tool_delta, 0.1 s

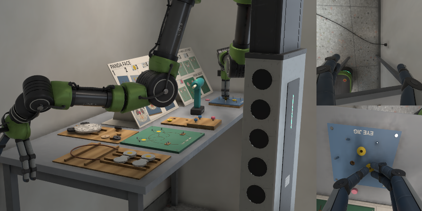R 354 446 2170, 2 100 6, -26 7 -96, 2, tips 0 -9 146, 12 11 147, -12 10 147. L -405 428 1103, -17 99 -3, -81 -12 57, 126, tips 0 75 145, 12 -74 147, -12 -74 147. Base. Camera 495, 0 23 97, 100 0 0

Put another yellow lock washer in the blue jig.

R500500504500500500498t500508497i500495498m500495498 L500500500500500500500 B500500500
